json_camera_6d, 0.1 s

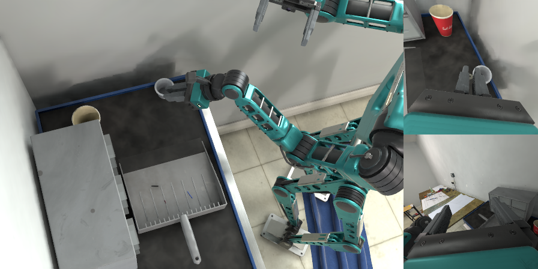R 167 -216 1069, -32 90 -28, -95 -31 8, 94. L -87 -114 1421, -83 6 56, 19 -91 37, 13. Camera 1373, 10 -36 -93
{"right": {"position": [0.167, -0.216, 1.069], "rotation": [0.015, -0.296, -0.955, -0.947, -0.311, 0.081], "gripper": 0.094}, "left": {"position": [-0.087, -0.114, 1.421], "rotation": [-0.533, -0.413, -0.738, 0.187, -0.909, 0.373], "gripper": 0.013}}

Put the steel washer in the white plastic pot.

{"right": {"position": [0.167, -0.216, 1.069], "rotation": [0.015, -0.296, -0.955, -0.947, -0.310, 0.081], "gripper": 0.094}, "left": {"position": [-0.089, -0.119, 1.423], "rotation": [-0.534, -0.413, -0.738, 0.187, -0.909, 0.373], "gripper": 0.011}}
